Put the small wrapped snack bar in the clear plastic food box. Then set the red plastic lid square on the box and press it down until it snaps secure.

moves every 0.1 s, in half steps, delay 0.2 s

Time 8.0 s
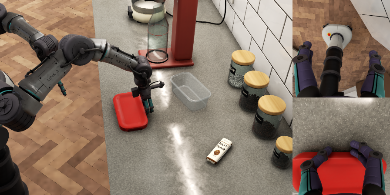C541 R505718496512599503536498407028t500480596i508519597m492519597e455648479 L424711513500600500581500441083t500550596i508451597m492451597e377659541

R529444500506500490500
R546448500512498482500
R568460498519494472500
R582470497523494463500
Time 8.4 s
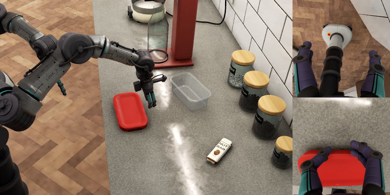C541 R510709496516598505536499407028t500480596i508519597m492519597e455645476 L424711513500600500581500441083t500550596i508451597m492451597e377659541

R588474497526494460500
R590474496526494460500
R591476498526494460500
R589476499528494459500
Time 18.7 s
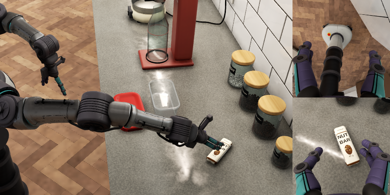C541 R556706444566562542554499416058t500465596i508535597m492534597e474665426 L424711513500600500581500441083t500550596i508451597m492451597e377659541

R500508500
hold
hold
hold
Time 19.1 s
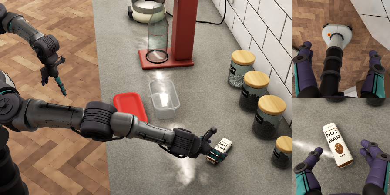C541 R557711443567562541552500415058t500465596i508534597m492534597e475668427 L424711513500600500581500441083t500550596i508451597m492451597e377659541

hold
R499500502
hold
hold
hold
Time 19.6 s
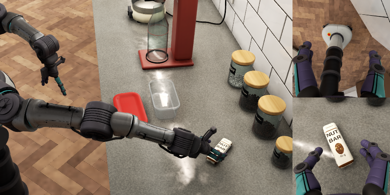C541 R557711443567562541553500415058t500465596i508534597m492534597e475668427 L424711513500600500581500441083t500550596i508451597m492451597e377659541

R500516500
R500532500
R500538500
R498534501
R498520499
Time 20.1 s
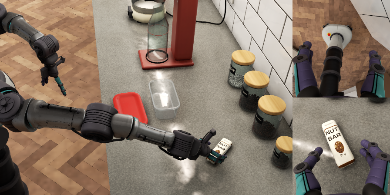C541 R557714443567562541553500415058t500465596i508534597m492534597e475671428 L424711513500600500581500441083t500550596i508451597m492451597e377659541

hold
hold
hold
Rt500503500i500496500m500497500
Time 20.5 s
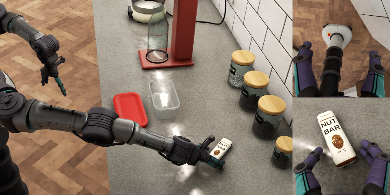C541 R557719443567562541553500415058t500465596i508534597m492534597e475674428 L424711513500600500581500441083t500550596i508451597m492451597e377659541

Rt500506500i500493500m500494500
Rt500509500i500490500m500491500
Rt500509500i500489500m500489500
Rt500507500i500488500m500488500
Rt500506500i500488500m500488500
Rt500501500i500499500m500499500
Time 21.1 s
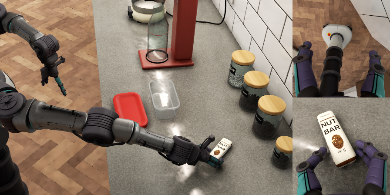C541 R557719443567562541553500415041t500473596i508525597m492526597e475674428 L424711513500600500581500441083t500550596i508451597m492451597e377659541

Rt500507499i500500499m500498499
Rt500512497i500498498m500496498
Rt500512497i500495498m500493498
R489498499500496500500t500512497i500491498m500489497
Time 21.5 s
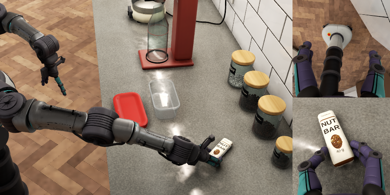C541 R557719443567562541553500415035t500475596i508519597m492522597e475674428 L424711513500600500581500441083t500550596i508451597m492451597e377659541

R468498498500488500500
R452498498500482500500m500489498
R446500500500478500500
R447500502500478500500
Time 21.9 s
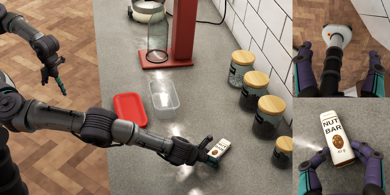C541 R552719443564562545557500418032t500477596i508519596m492522596e473669421 L424711513500600500581500441083t500550596i508451597m492451597e377659541

R445498502502476499500e477472463
R444498499502476499500e481466476
R449498495500480500500e486466487
R462498496500486500500e491470498
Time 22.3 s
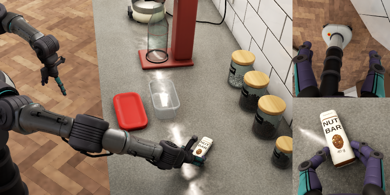C541 R541719443556562556571500429032t500477596i508519596m492522597e469663412 L424711513500600500581500441083t500550596i508451597m492451597e377659541

R481498497
hold
hold
hold
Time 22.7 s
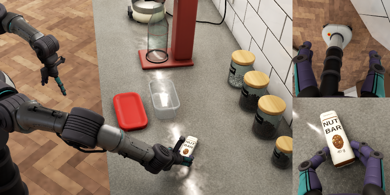C541 R534719443551562560576500435032t500477596i508519596m492522597e468659412 L424711513500600500581500441083t500550596i508451597m492451597e377659541

hold
Rt500510498i500493499m500491498
Rt500499501i500504502m500503501
Rt500476500i500527501m500525500
Rt500461492i500543492m500540493
Rt500457484i500543486m500541486
Rt500470482i500529483m500527485
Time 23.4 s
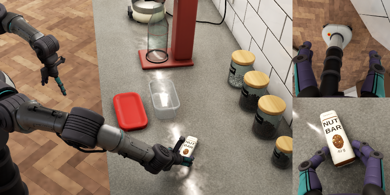C541 R534719443551562560576500435058t500465598i508533599m492535599e468659412 L424711513500600500581500441083t500550596i508451597m492451597e377659541

Ri500516487m500516487
Ri500508492
Ri500505495
R498492501499504502500t500502502i500498502m500500499
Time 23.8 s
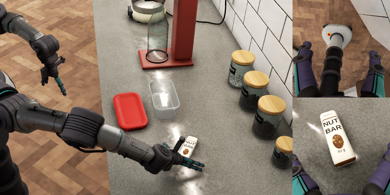C541 R534719443551562560576500435083t500429581i508568585m492569584e468659412 L424711513500600500581500441083t500550596i508451597m492451597e377659541

R501472504498516509500t500504504m500497503e498458523
R503456510496530518500t500504504m500497502e499434550
R504462514494544524500t500504503e501432572
R502476516493552529500t500503502
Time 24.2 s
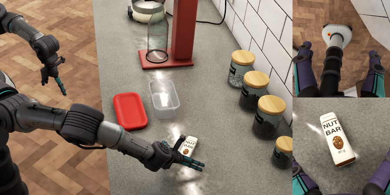C541 R534716443552563557573502431083t500429581i508568585m492569584e467655414 L424711512500600500581500441083t500550596i508451597m492451597e377659541

R502488516494554531500
R504494514494556531500m500505495
R506498513492556531500t500509507i500493505m500499501
R506500513494556533500t500500501i500500499m500505495
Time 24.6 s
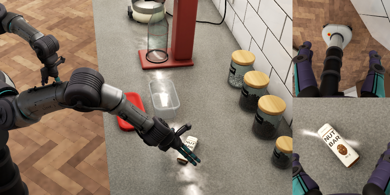C541 R535711445554577534543510410083t500433584i508567586m492566587e468643432 L424711513500600500581500441083t500550596i508451597m492451597e377659541

R506500515494556533500t500498499i500501499m500501498
R506500515494556531500
R504500514493554529500
R505500511493550527500
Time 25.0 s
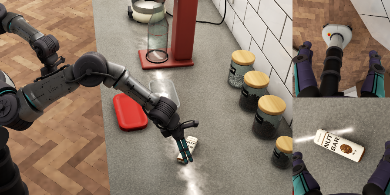C541 R536711448544589509501510401083t500435586i508565587m492568585e468648456 L424711513500600500581500441083t500550596i508451597m492451597e377659541

R505500509496540522500
R502502506498528515500t500502501i500498502m500505496
R501500502500514506500t500514509i500488508m500496503
Rt500528513i500477512m500486509
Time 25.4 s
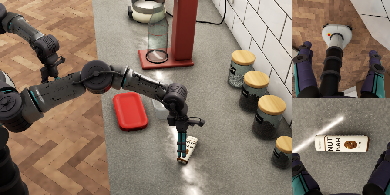C541 R537711451526596492465502406083t500433585i508567586m492566587e471660461 L424711513500600500581500441083t500550596i508451597m492451597e377659541

R500498500500500500500t500496497i500503497m500503496
Ri500510493m500506495
Rt500484490
hold
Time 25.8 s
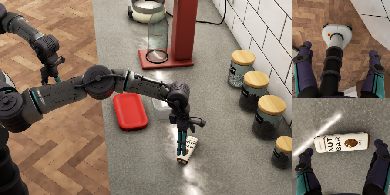C541 R537711451522597490460500408083t500444592i508557592m492560592e472663459 L424711513500600500581500441083t500550596i508451597m492451597e377659541

hold
R499512498
R499532498
R500540500
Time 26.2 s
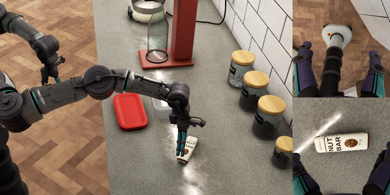C541 R537711451522597490460500408083t500434585i508566586m492564589e472663459 L424711513500600500581500441083t500550596i508451597m492451597e377659541

R500540500500498500500m500502497
R498526501
R498510499
Rm500502497
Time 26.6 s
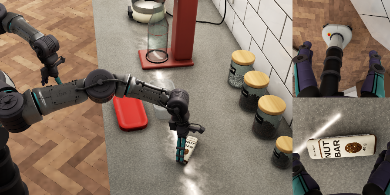C541 R537719451522597490460500408083t500433585i508566586m492564588e473666459 L424711513500600500581500441083t500550596i508451597m492451597e377659541

R500500500m500502497
Rm500506494
Rt500504503i500496502m500508492
Rt500507506i500493505
Rt500510507i500490506
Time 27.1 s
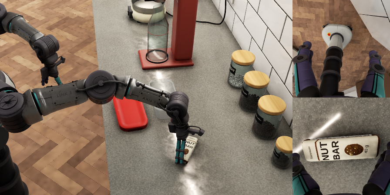C541 R537720451522597490461500408083t500434585i508565587m492568585e473667459 L424711513500600500581500441083t500550596i508451597m492451597e377659541

Rt500511507i500489507
Rt500500499i500499500m500501498
Rt500502501i500497502m500499501
Rt500506503i500493503m500497503
Rt500509505i500492505m500497503
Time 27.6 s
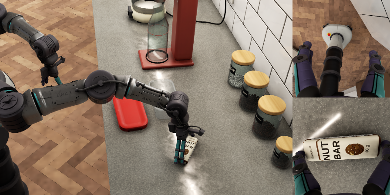C541 R537720451522597490461500408083t500439589i508561589m492571582e473667459 L424711513500600500581500441083t500550596i508451597m492451597e377659541

R500494500t500509505i500491505m500497503
R500488500m500498502
R500476500i500489506m500498502
R500464500i500488506
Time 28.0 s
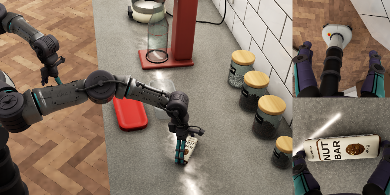C541 R537720451522597490461500408083t500441590i508561590m492567586e473667459 L424711513500600500581500441083t500550596i508451597m492451597e377659541

R500448500m500498501
R498430501
R493432519500494500500
R485450545500486500500t500508504i500487506m500498501
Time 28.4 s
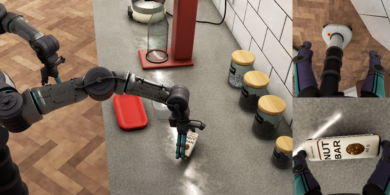C541 R537711451522597491460500408083t500442590i508560590m492565588e472661459 L424711513500600500581500441083t500550596i508451597m492451597e377659541

R477472570500478500500
R471490586500474500500
R469498593500470500500
R468500596500470500500
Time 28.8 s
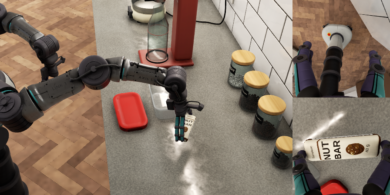C541 R534702460523597493469500405083t500442590i508560590m492563588e469656464 L424711513500600500581500441083t500550596i508451597m492451597e377659541

R468500596500470500500
R470500595500470500500i500487506m500498501
R471500593500470500500
R472500588500472500500
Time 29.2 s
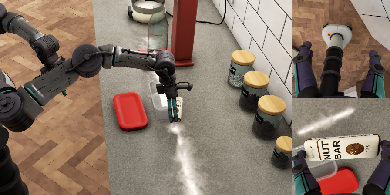C541 R527702480524597498491500400083t500442590i508560590m492563588e462654474 L424711513500600500581500441083t500550596i508451597m492451597e377659541

R476500573500476500500
R482500555500482500500
R490500532502490501500
R495500512
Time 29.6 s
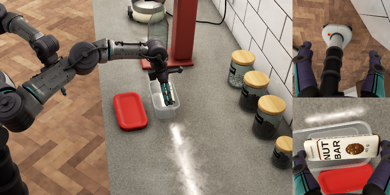C541 R521702499524597502512500401083t500441590i508560590m492562589e459656479 L424711513500600500581500441083t500550596i508451597m492451597e377659541

R498498501500500500500
Rt500507504m500498502
hold
R500514500
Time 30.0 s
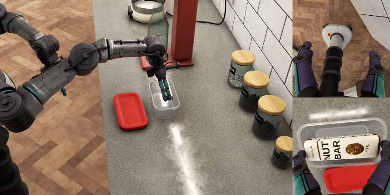C541 R520702503524597504516500401083t500441590i508560590m492562589e458657479 L424711513500600500581500441083t500550596i508451597m492451597e377659541

R500534500e498518509
R500548500e497526511
R499552498
R499546498
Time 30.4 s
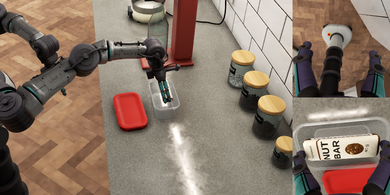C541 R520707503524597504516500401083t500441590i508559591m492562589e458661481 L424711513500600500581500441083t500550596i508451597m492451597e377659541

R500538500
R500530500
R500524500
R499516498
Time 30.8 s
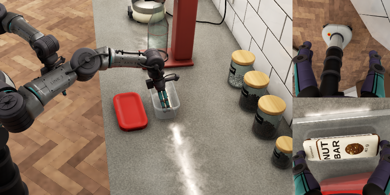C541 R520716503524597504516500401083t500441590i508559591m492562589e459665481 L424711513500600500581500441083t500550596i508451597m492451597e377659541

hold
hold
R500500500
hold
